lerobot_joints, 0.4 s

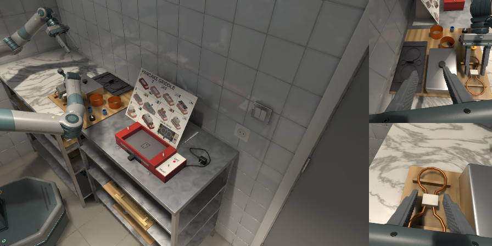R joints 68 19 -74 101 -88 63 -30, 523 140 44, -17 66 -73, 97 25 0, 56. L joints 65 52 -31 97 -81 90 -24, 657 287 258, 30 -64 -71, -91 -43 1, 56. Torso joints 710. Base. Camera 385 -1368 981, 44 62 -65, 84 -55 5
{"right_j1.pos": 68.2, "right_j2.pos": 19.0, "right_j3.pos": -74.5, "right_j4.pos": 100.9, "right_j5.pos": -88.5, "right_j6.pos": 63.1, "right_j7.pos": -30.4, "right_grip.pos": 44, "left_j1.pos": 65.4, "left_j2.pos": 51.7, "left_j3.pos": -31.0, "left_j4.pos": 97.1, "left_j5.pos": -81.3, "left_j6.pos": 89.6, "left_j7.pos": -24.3, "left_grip.pos": 44, "t1.pos": 710.3, "forward.pos": 0.0, "left.pos": 0.0, "turn_left.pos": 0.0}

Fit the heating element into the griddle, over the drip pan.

{"right_j1.pos": 68.2, "right_j2.pos": 19.0, "right_j3.pos": -74.5, "right_j4.pos": 100.9, "right_j5.pos": -88.4, "right_j6.pos": 63.2, "right_j7.pos": -30.4, "right_grip.pos": 7, "left_j1.pos": 65.4, "left_j2.pos": 51.7, "left_j3.pos": -31.0, "left_j4.pos": 97.1, "left_j5.pos": -81.3, "left_j6.pos": 89.6, "left_j7.pos": -24.3, "left_grip.pos": 44, "t1.pos": 710.3, "forward.pos": 0.0, "left.pos": 0.0, "turn_left.pos": 0.0}
